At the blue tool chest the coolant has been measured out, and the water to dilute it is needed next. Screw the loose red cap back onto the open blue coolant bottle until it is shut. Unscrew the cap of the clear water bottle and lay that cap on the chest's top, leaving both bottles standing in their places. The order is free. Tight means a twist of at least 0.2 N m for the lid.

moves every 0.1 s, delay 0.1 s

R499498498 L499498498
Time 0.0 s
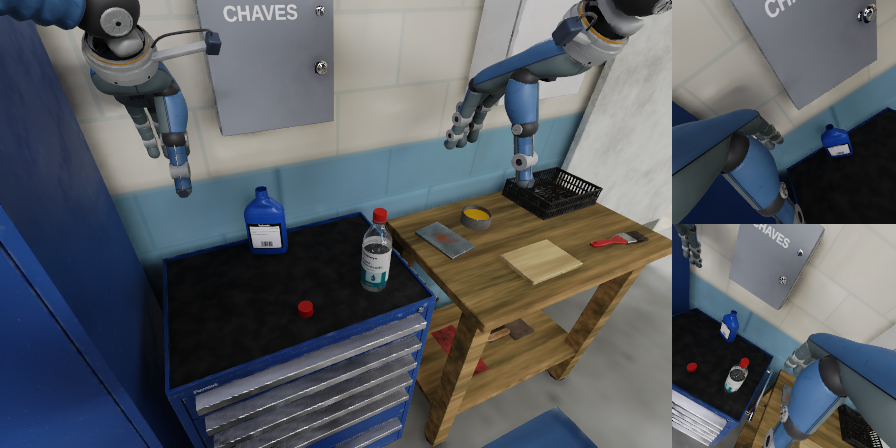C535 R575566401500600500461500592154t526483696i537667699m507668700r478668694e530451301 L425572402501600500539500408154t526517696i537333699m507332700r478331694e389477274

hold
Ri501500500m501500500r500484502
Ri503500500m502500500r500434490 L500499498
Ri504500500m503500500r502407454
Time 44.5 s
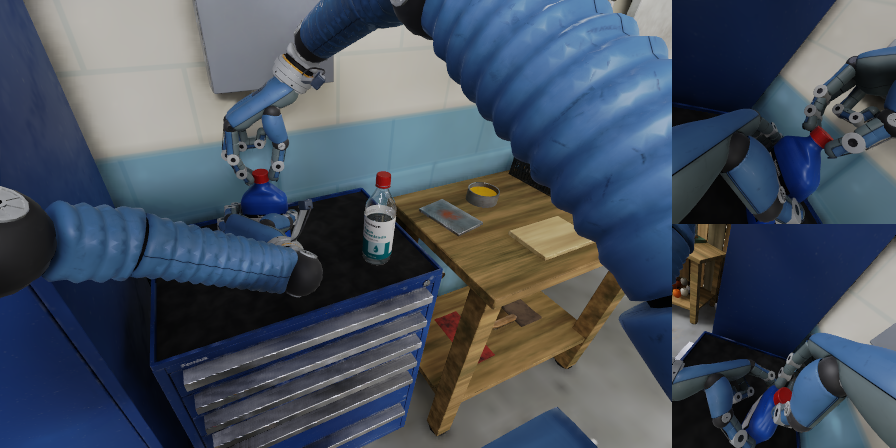C535 R457592434500600500400500492031t526545699i542601700m511603700r482565606e530496346 L456623433508531595600500492108t527492698i541358700m511359700r481431590e420547308

Rt502517495i499494498m499492497
Rt501515496r500500495
R499497497500508500500t501516496i499493498m500490497r500500495
R498497497500520500500t500510498i500496500m500493498r500501495
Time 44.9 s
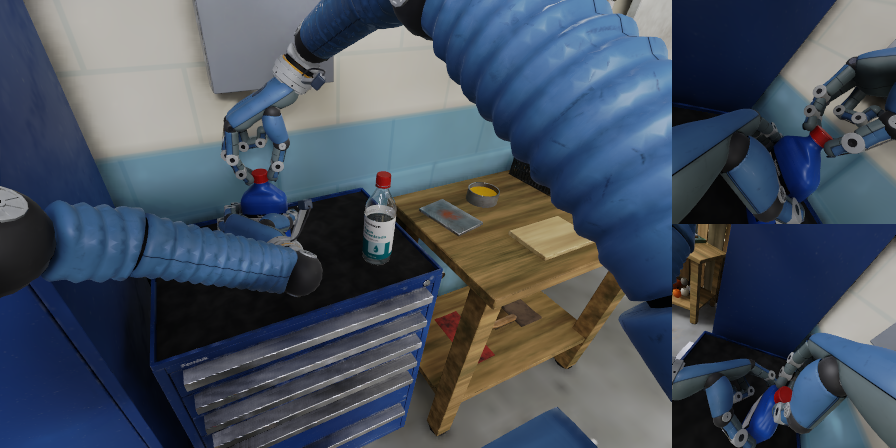C535 R457592434500600500400500492030t527547697i541601699m511604699r482565601e530496346 L456623433508531595600500492108t527492698i541358700m511359700r481431590e420547308

R498497497501534500500r500501496
R498498497501544500500t501513497i500496499m500493498r500501496e483462467
R499498497501550499500t501515496m500492497r500501496 Lt501479499i501510501m499512499
R500498497501551499500t501517496i499495499m500491497r500501496
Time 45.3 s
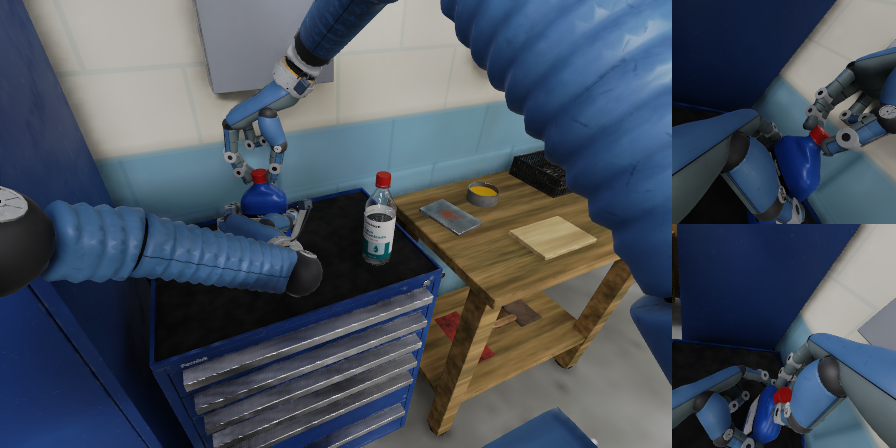C536 R456592433500600499402500518030t526546698i541600699m511603699r481566596e527483338 L456623433508531595600500492108t527492699i541358700m511359700r481431590e420547307

R501498498501549499500r500502497e443490452
R501498499501544499500t505517496i499496499e441503456 L499498498
R501498499501539498500m499489496r500502499e443513462
R500497499501532498500
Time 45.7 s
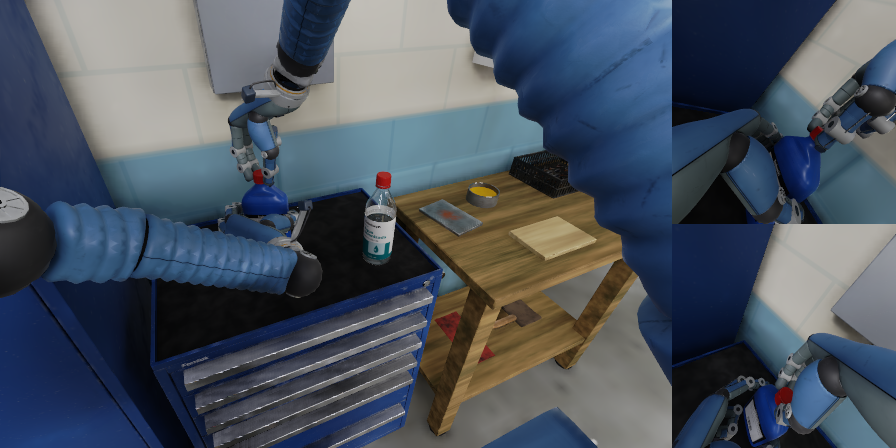C535 R457592434499600499434500575029t522546697i541599699m512605700r481568591e513474321 L456623434509531595600500491108t526493698i542359700m510359700r481431590e420547308

R501498499501527498500e458520477
R501498499501518498500 L499498499
Rt508516496m499487495
Re492512504
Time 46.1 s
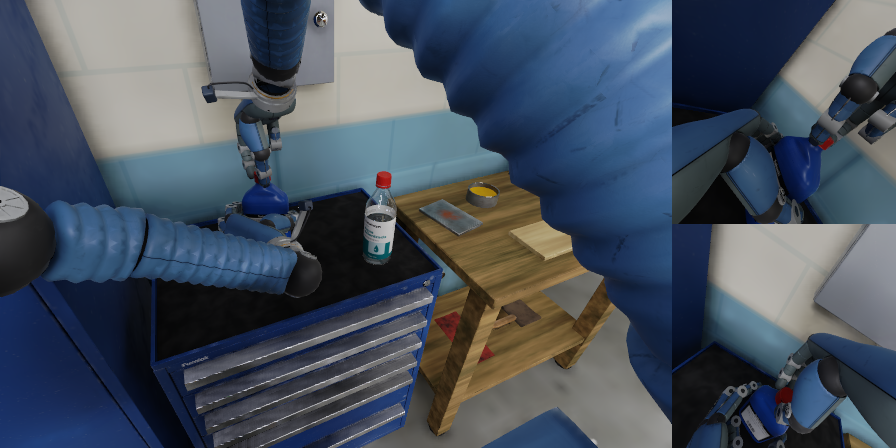C535 R457592434499600499462500593028t522548697i541598698m512606700r481569590e500476310 L456623434509531595600500491108t525493698i542359700m510359700r481431590e420547308

hold
Lt504478500i499508500
Rt510515496m499486495
Rt508512497i499499499m499489496 L499498498
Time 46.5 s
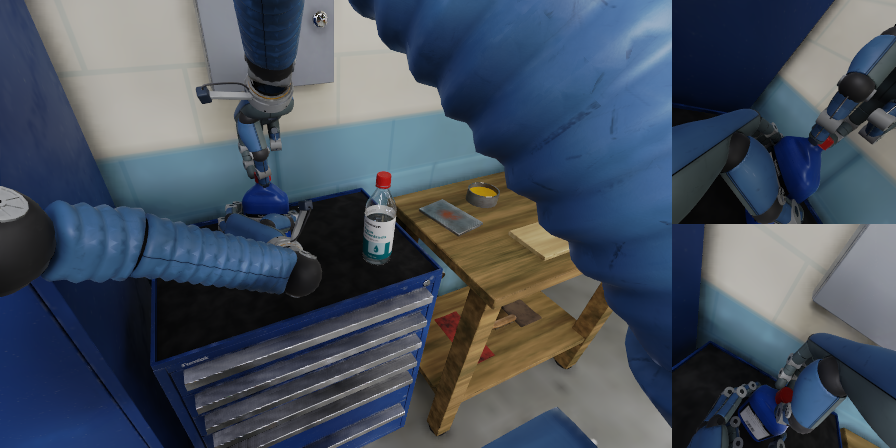C535 R456592434500600500464500593028t522548697i541598698m512606700r481569590e499476310 L456623434509531595600500490108t525493698i542359700m510359700r481431590e420547308

Rt503505499i500499500m499496499
R501497498t499499500i500501500m500501500
Rt499498500i500502500m500502500
R501497498t500497500i500503500m500502500
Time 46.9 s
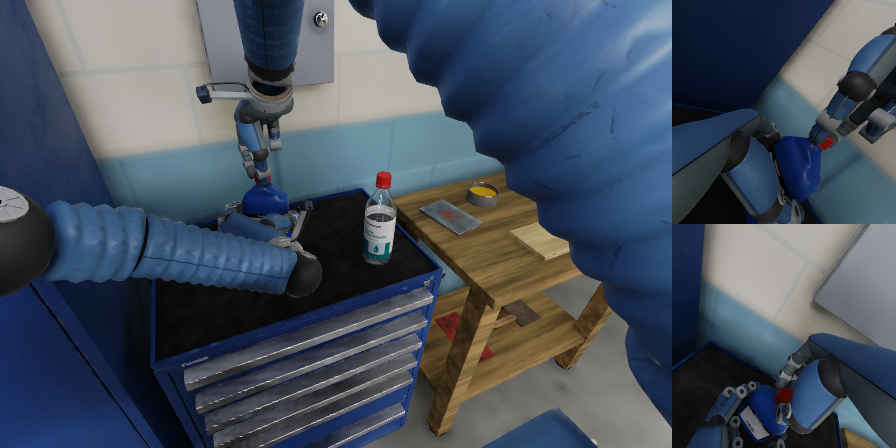C535 R457592434500600500464500593030t523547697i542598699m511607700r481569590e499476309 L456623434509531595600501491108t526493698i542359700m510359700r481431590e420547308

Rt500496500i500504500m500503499 Lt504477500
R501496498t502491500i500512500m500508499r500497506
R501487498t503492501i499514501m500505500r500498508
R500475498i499510501m500502500r500498508e500502503
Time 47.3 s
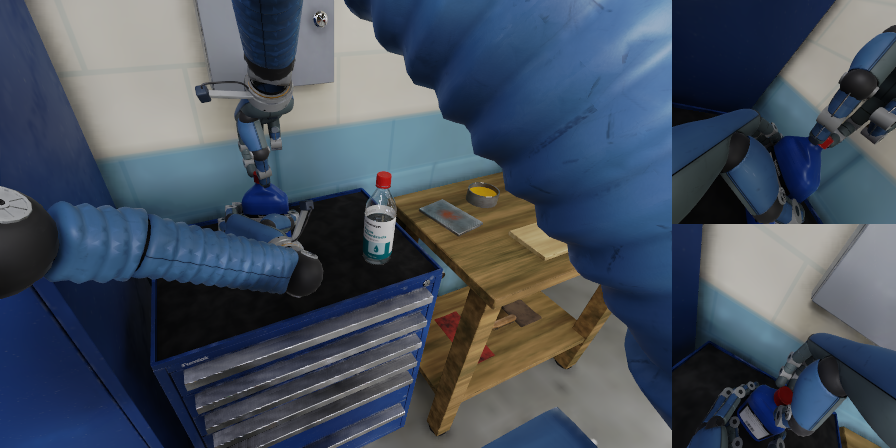C535 R457592434500600500465500594038t522543697i542604699m512610700r481569590e499477309 L456623434508531595600501491108t527493698i542359700m510359700r481431590e421547308

R499460498t502498501i500502501r500499509e502498500
R501450498r500498507e505494498
R511448496t501500500r500499506e509490498
R525451494r500499503e515485497
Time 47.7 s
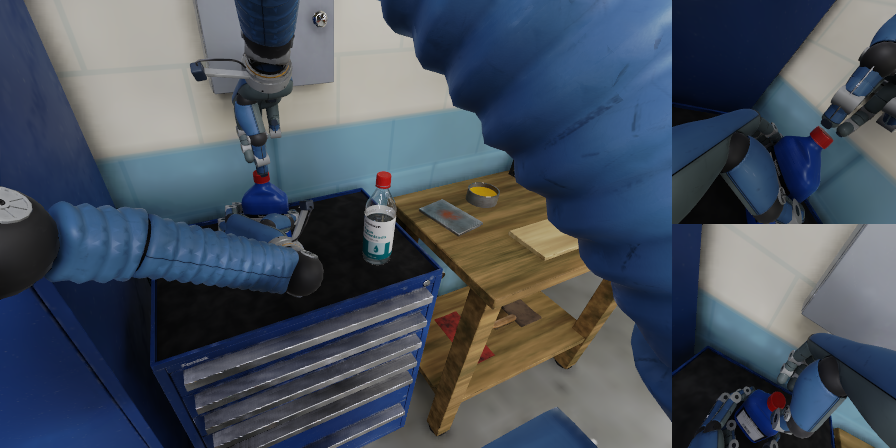C535 R457583434500600500465500594053t525536698i541615700m512614700r482566602e500473306 L456623434508531595600500492108t527493698i542359700m510359700r481431590e421547308

R542464492500503500500e518483497 L499496498
R554477490500507500500e517484496 L500493498
R560488490499509500500 L500487499
R562493489499509500500 L499480501
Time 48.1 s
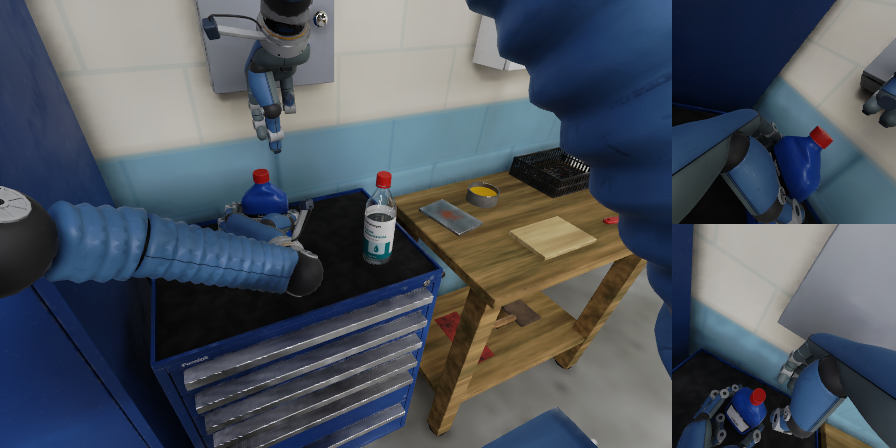C535 R466568433500600501467499594052t526536698i542614700m512614700r482564606e506464300 L456623434508531595600500492108t527493698i541359700m510359700r481431590e421547308

R562496489499508500500e517489502 L494478512
R562497488499508499500e518489503 L490482526
R563499489499508499500e519490505 L486488539
R563499489499508499500e519492506 L485493544
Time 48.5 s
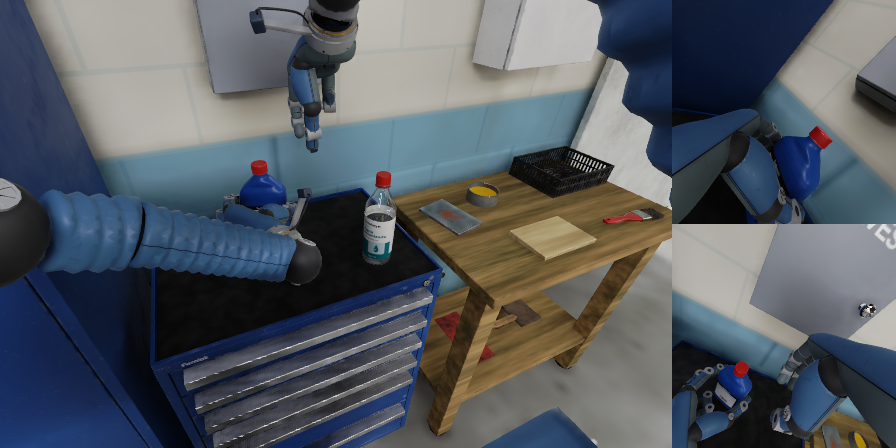C535 R490566429499600501478499598052t526536698i542614700m512614700r482564606e514456296 L455618438508531595600500492108t526493698i541359700m509359700r481431590e420544308

R563499490499508499500e519493506 L485498542
R561499488499507499500e514496506 L486500537
R556498489499507499500e506500507 L489503526
R550498490499506499500 L493508515
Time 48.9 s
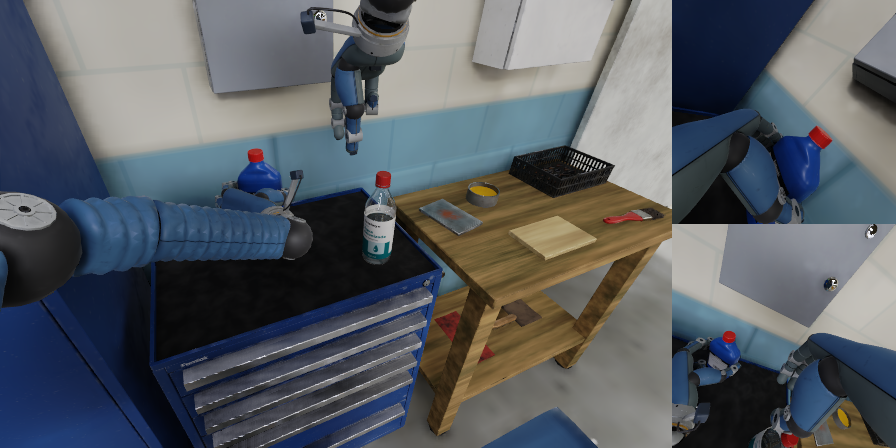C535 R509566426499600501486499599052t526536698i542614700m512614700r482564606e523450293 L450617452508531595600500492108t526493698i541359700m509359700r481431590e426550308

R540498491499505499500 L496511504
R531499493499504498500 L498512499
R518499495 L500507497
R508499497
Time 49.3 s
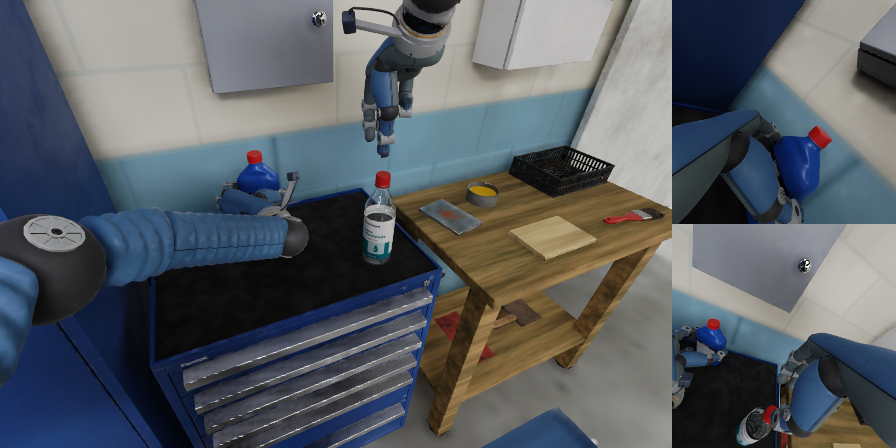C535 R527566423499600501494499600052t526536698i542614700m512614700r482564606e527448292 L448622459508531595600500491108t526493698i541359700m509359700r481431590e429556308

hold
L499498497
hold
hold
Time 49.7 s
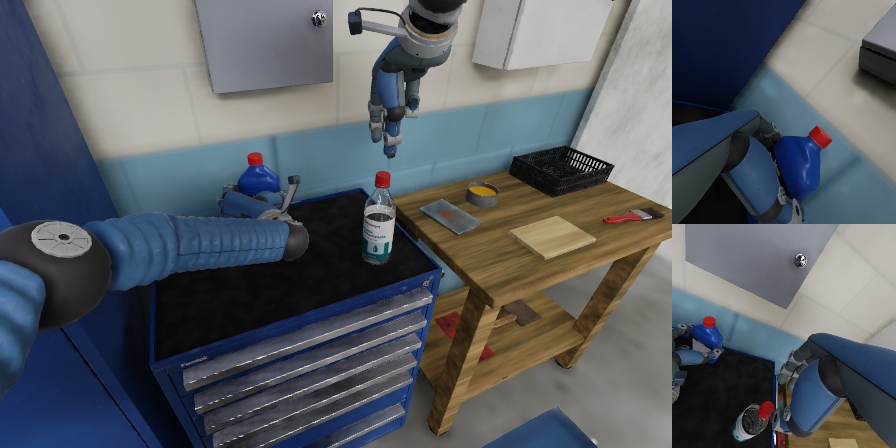C535 R530566423500600500494500600052t526536698i542614700m512614700r482564606e526448293 L448623459508531595600500491108t527493698i542359700m509359700r481431590e430557308

hold
Lt501478500i499509500m501511499
R499498499
hold
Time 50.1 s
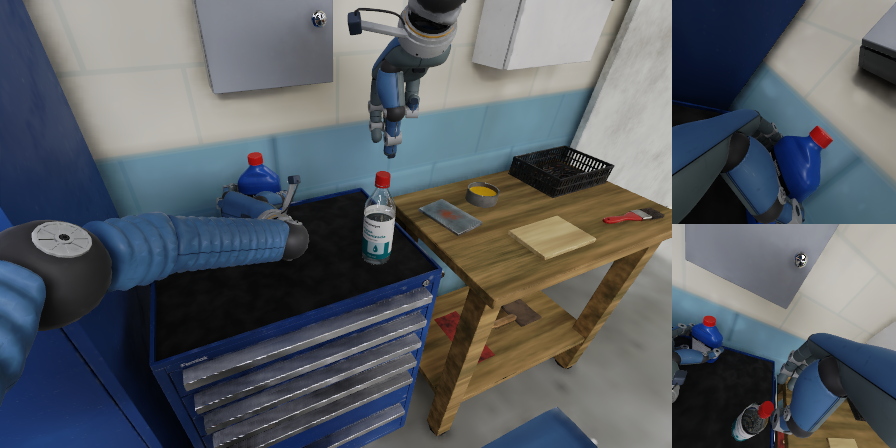C535 R530566423500600500495500600052t526536698i542614700m512614700r482564606e526449293 L448623459508531595600500491108t527493698i542359700m510359700r481431590e430557308

hold
hold
hold
L499499497t501488500i499505500m500506499
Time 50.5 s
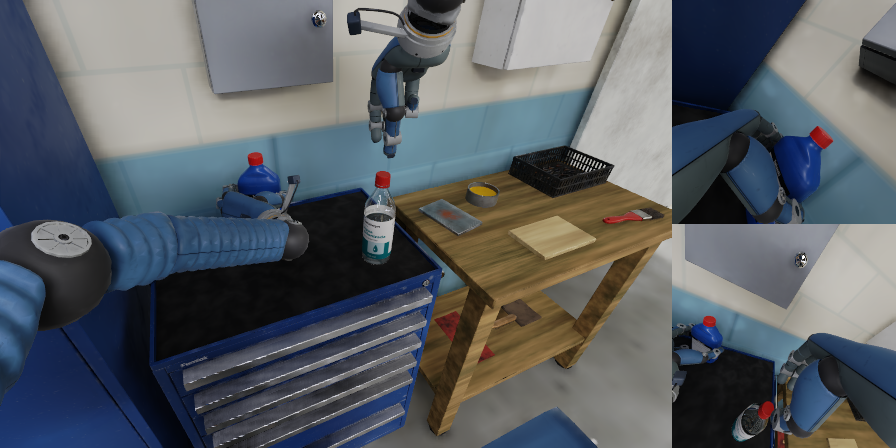C535 R530566423500600500494500600052t526536698i542614700m512614700r482564606e526449293 L448623459508531595600500492108t527493698i542359700m510359700r481431590e430557308

Lt500499500i500501500m500501500
Lt500501500i500499500m500499500
L500498497t500502500i500497500m500497500
L500498497t500502500i500496500m500496500
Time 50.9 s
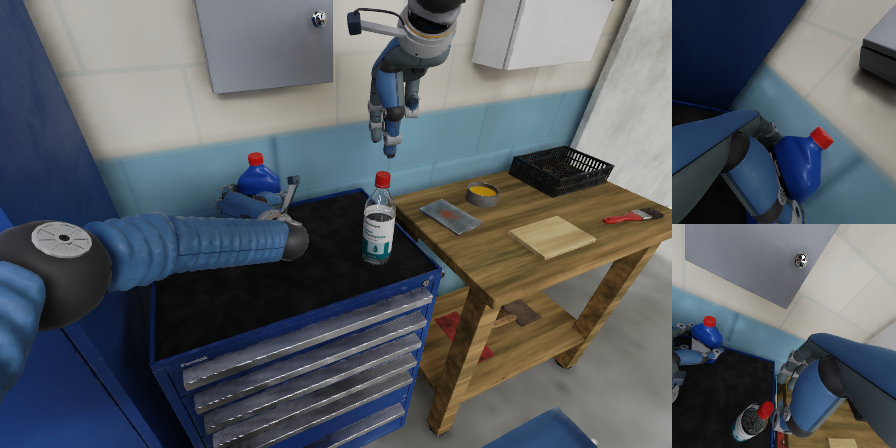C535 R530566423500600500494500600052t526536698i542614700m512614700r482564606e526449293 L448623459508531595600500492111t527495698i542358700m510358700r481431590e430557308

Lt500506500i500493500m500492500r500501503
Lt500514500i500486500m500485500r500502508
L499497497t500512500i500489500r500502508
L498494486t500506500r500501509
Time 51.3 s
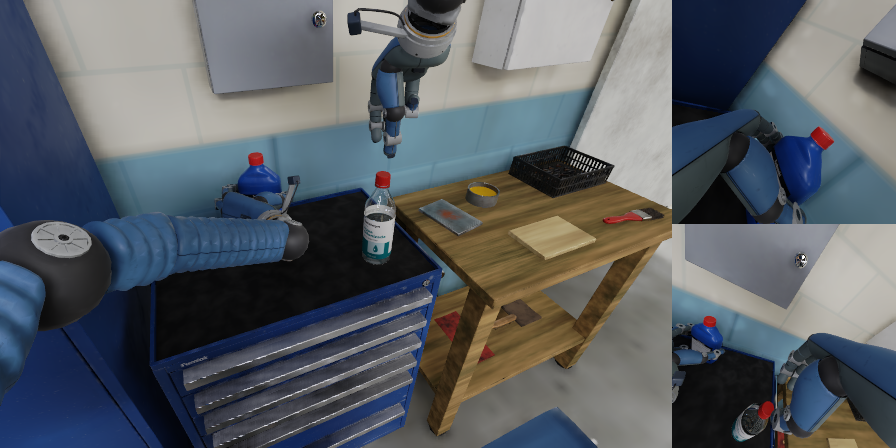C535 R530566423500600500495500600052t526536698i542614700m512614700r482564606e526449293 L448623459508531595600500492130t527504698i542348700m510348700r481432594e430557308

L498489472i500499500m501499500r500502507
L497484456m501500500r500502506
L499481447
L506482445500504500500r500500502
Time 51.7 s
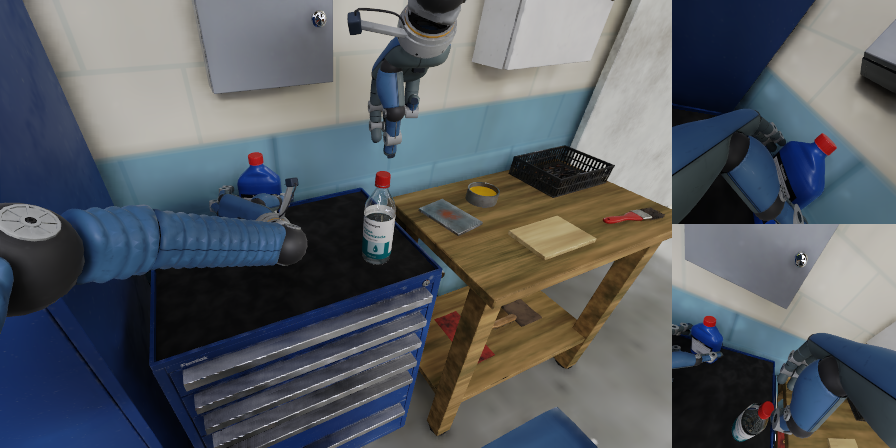C535 R530566423500600500494500600052t526536698i542614700m512614700r482564606e526449293 L447621451508531595600500492143t526510698i542342700m511341700r482435604e423551308

L515484448500508500500r500500501
L527487453500513500500
L537490457500517500500
L544491460500520500500
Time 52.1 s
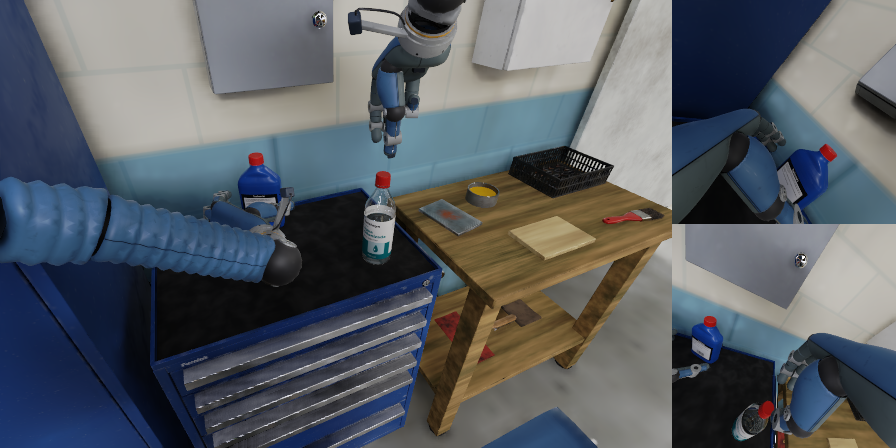C535 R530566423500600500494500600052t526536698i542614700m512614700r482564606e526449294 L452615433515531594599500484143t526510698i542342700m511341700r482435606e411538307

L548492461500522500500e483485494
L548492464500523499500
L550495467500524499500
L551497473500524499500
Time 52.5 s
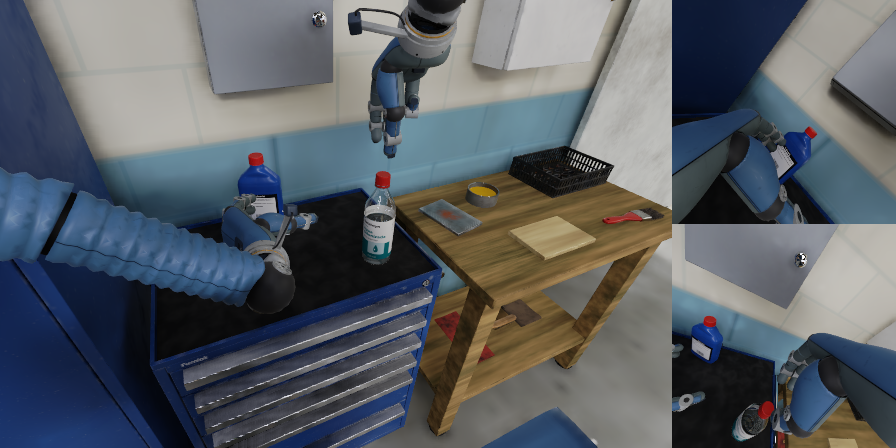C535 R530566424500600500494500600052t526536698i542614700m512614700r482564606e526449294 L469613419537531587592500461143t527510698i542342700m511341700r482435606e405530304

R499498498 L554500478500524500500
L554502485500524500500
L553504492500523500500
L549505497500522500500
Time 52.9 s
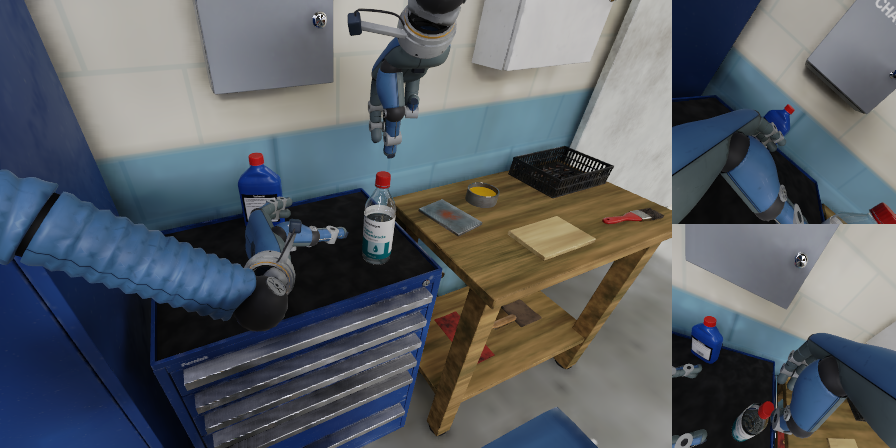C535 R530566424500600500494500600052t526536698i542614700m512614700r482564606e526449294 L486612412558531576580500440143t527510698i542342700m511341700r482435606e403527304

L543506499500520500500
L535505500500516500500
L526504499500512500500
L515502499500507500500
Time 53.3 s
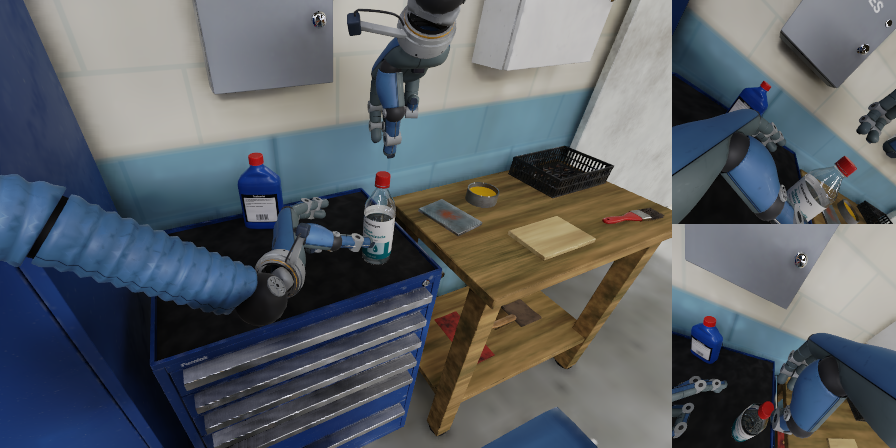C535 R529566424500600500495500600052t526536698i542614700m512614700r482564606e526449294 L505615410576530557560500420143t527510698i542342700m511341700r482435606e404530304

L507500498
hold
hold
hold
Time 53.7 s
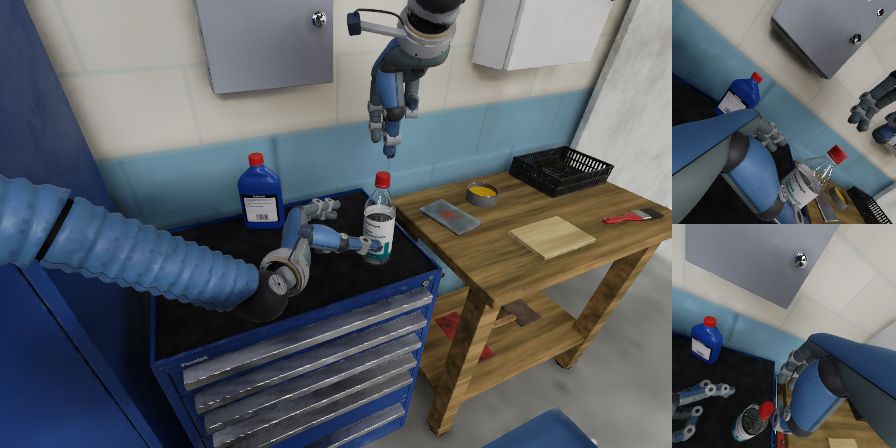C535 R529566423500600500495500600052t526536698i542614700m512614700r482564606e526449294 L510616410580530552555500416143t527510698i542342700m511341700r482435606e405531304

R500509498t500504500i500496500m500496500 L509502505t500496501i500502500m500503500
R500521498t501503499i500498499m499498499e507506520 L519506511t500487501i500510500m500511500
R500534497t501509499i500495499m499496499r500501497e512507527 L528510516t500488500i500510500m500512500
R501539498t500502500i500498500m500499500r500500499 L531511518t500491499i500509499m500512500
R500535498t500506499i500496500m500496499r500500497 L530510518t500492499i500509499m500512500
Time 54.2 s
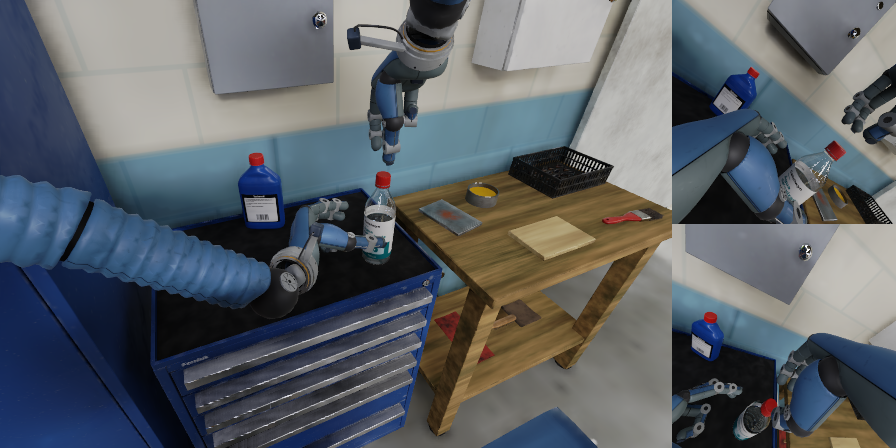C535 R530573424500600500495500600044t527541697i542610699m511611699r482565606e528449297 L515618414580530552554500416122t527499699i542351700m511351700r482435606e410534306

R499529497t500497501i500501501m500499501r500500502 L527508515t500489500i500510500m500510500
R499523497i500501500r500500502 L523507512t500495500i500506500m500505500
R498518497m500501501 L518504510t500496500i500505500m500503500
R499511497 L511503506t500499500i500501500
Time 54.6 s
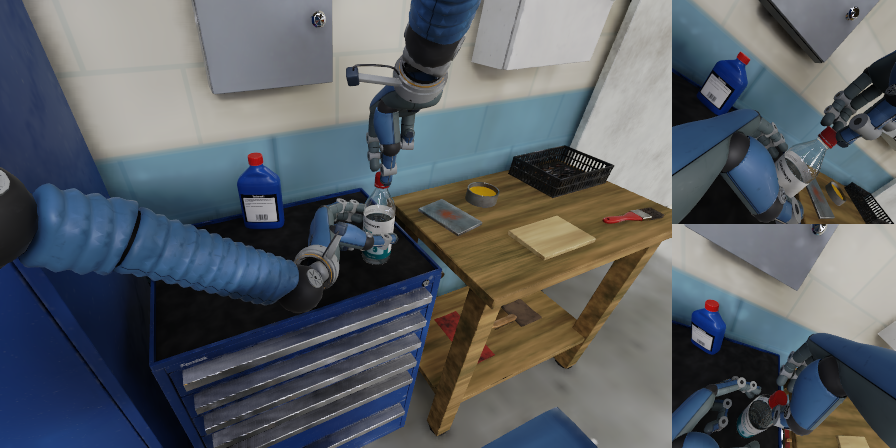C535 R529585423500600500495500600042t527541698i542609700m511609700r482565606e532451303 L525622420580530552554500416100t527488698i542362700m511363700r482435606e419540308

L505500502t500493500i500503500m500505499r500500497
Lt500498500i500502500m500501500r500500501
Lt500494500i500504500m500502500r500500498
Lt500502500i500499500m500498500r500500502
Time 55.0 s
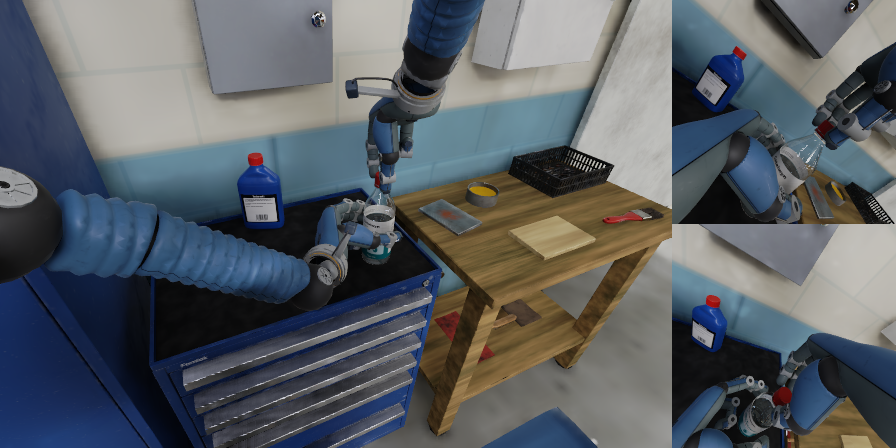C535 R529588423500600500495500600043t527540698i542609699m511610700r482565606e534451305 L528623422580530552555500416092t527484698i542365700m511367699r482435605e423542308

Rt500506500i500497501m500495500 Lt500497500i500504500m500504500r500500501
Rt500514500i500489501m500487500 Lt499489500i500512500m500512500
Ri500488500m500487500
Rt500504499i500494499m500497499 L500498498t500489500i500512500m500512500
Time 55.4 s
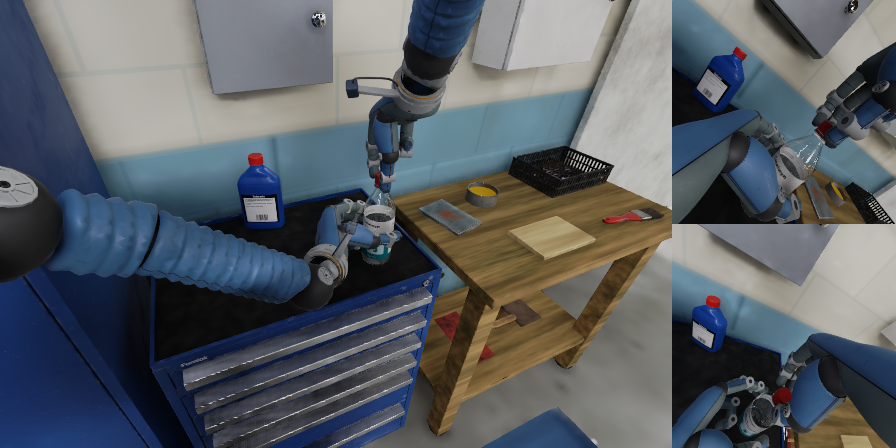C535 R529588423500600500495500600033t527546699i542605701m511604700r482565606e534451305 L528623422580531552555500416083t527480698i542371700m511371699r482435606e423542309

Rt501506497i499499498m500500498r500500498 Lt500491500i500511500m500498500
Rt502516494i499496497m500496496r500500495 Lt500498499i500501499m500502499r500500499
Rt502525492i498491497m499491496 Lt501488498i499504499m500506498r500500496
Rt502522493i499489497r500500495 Lt501479496i499510498m500512497r500500495
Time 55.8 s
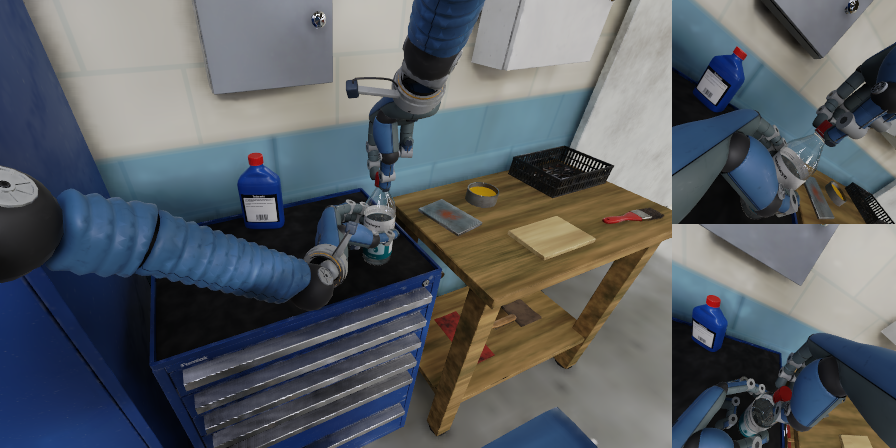C535 R529588423500600500494500600025t527550697i542602699m511601699r482565604e534451305 L528623422580531552555500417070t527473698i542379700m511376700r482435606e423542309

R500497499500498500500t502522494i498488497m500489496r500500495 Lt501477496i499512498r500500495
R500497498500489500500r500501495 Lt501475496i499514498m499514497r500500495
R500497499500479500500r500501496e558498525 Li499514498r500499495
R501497499500468501500t501522493r500501496e577501530 Lr500499496
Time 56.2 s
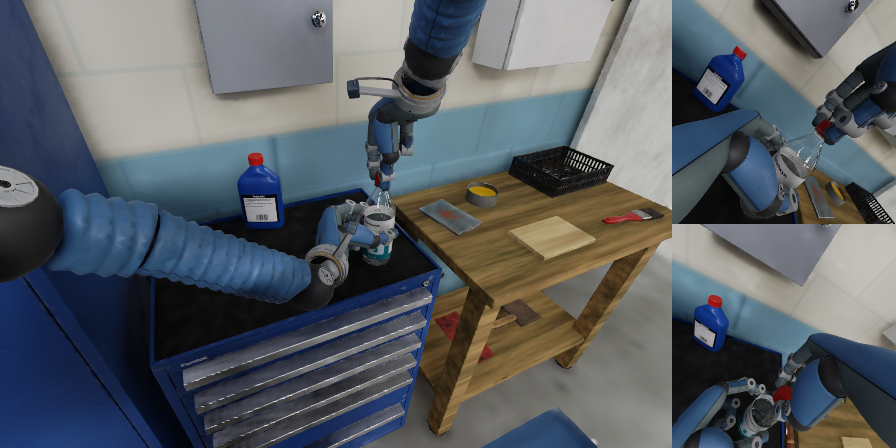C535 R529588423501600500491501600023t527551697i542601699m511600699r482565597e537451306 L528623422580531552555500417066t527471697i542380699m511378699r482435600e424542309

R501497499500461501500m499491496r500501496e575508533 Lr500499496
R500497498500456502500 L500498498500501500500m500512498r500499496
R498497498501450502500t494522493i499487496m500493497r500502497
R498497499501444502500 Lt500475496r500499497
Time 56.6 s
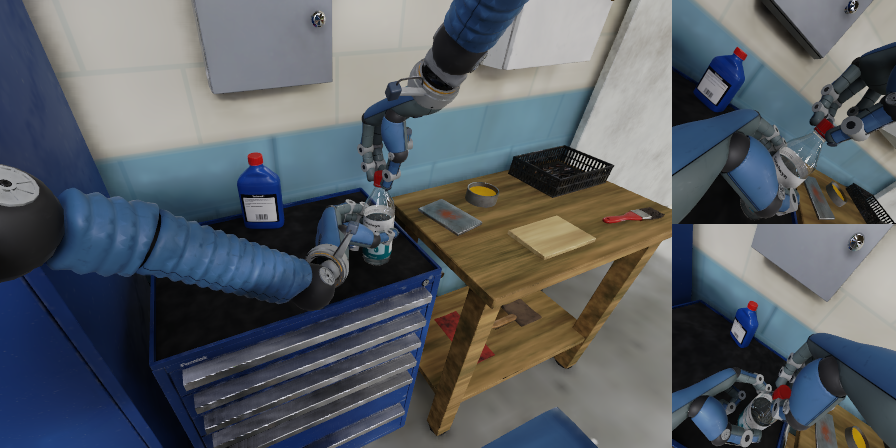C535 R529588423501600499451501587022t534552697i541603700m510597698r482567592e561450314 L528623422579531553556500417065t528471698i542381699m511380699r482434594e423542309

R498497499500440502500t491521493i499485496m501496498r500502498
R500497499500438501500e532551556 Lr500498498
R501497498500438501500
R502497498500439501500i497487496m500490496e506562558
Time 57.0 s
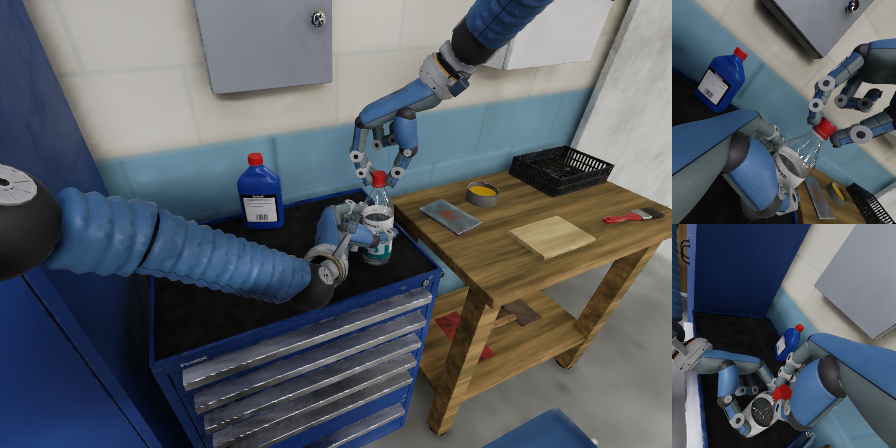C535 R528588423501600500406501535023t527552697i543602700m511600699r481569590e578461327 L527623422579531553555500417065t528470698i542380699m511379699r481432591e423541309

R502497498499440501500
R502498498499441500500e456565553
R501497498499441500500e429565547
R499497497499441499500e414568540
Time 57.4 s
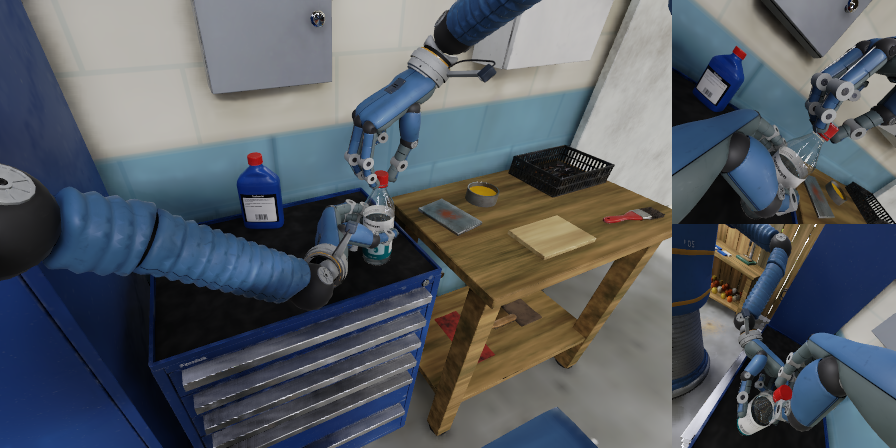C535 R529588423500600501407500462023t526552697i542602700m511600699r481569590e576478343 L528623421579531552555500416065t527471698i542381699m511379699r481431590e422541308

R496497496499446498500e420569532
R496497495500454497500e433563525 L498498498
R497497495500469497500t501521493e455550516
R497497495500484497500 L499498498
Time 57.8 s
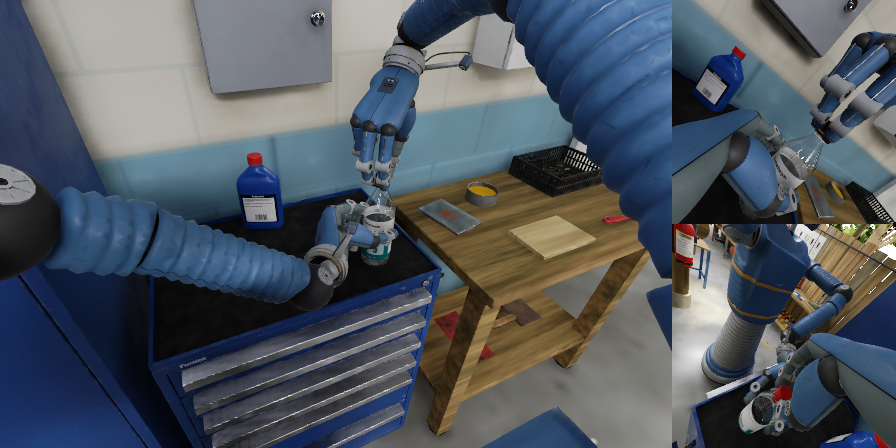C536 R530588423498600500450499413023t525552697i542601699m511600699r481569590e552494352 L528623421579531552555500416065t526471698i542381699m511379699r481431590e423541308

hold
R500497496
R501497497500500499500
hold
